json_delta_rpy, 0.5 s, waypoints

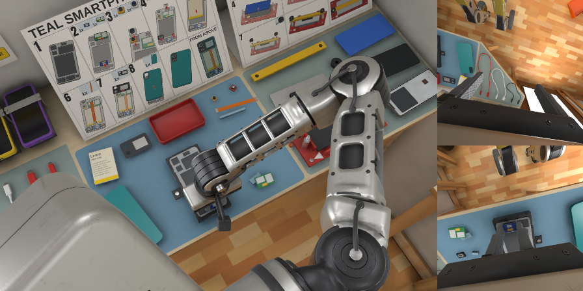R 305 -169 40, 0 0 -100, 7 100 0, 26. L 319 248 288, 0 0 -100, 0 100 0, 110. Base. Camera 72 -38 981, 33 -21 -92, -54 -84 0

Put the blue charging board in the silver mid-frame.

{"right": {"position": {"x": 0.1, "y": 0.0, "z": -6.6}, "rotation": {"roll": 0.0, "pitch": -0.1, "yaw": -0.1}, "grip": 0.21}, "left": {"position": {"x": 0.1, "y": 0.0, "z": 0.0}}, "base": {"forward": -0.2, "left": 0.1, "turn_left": 0.0}}
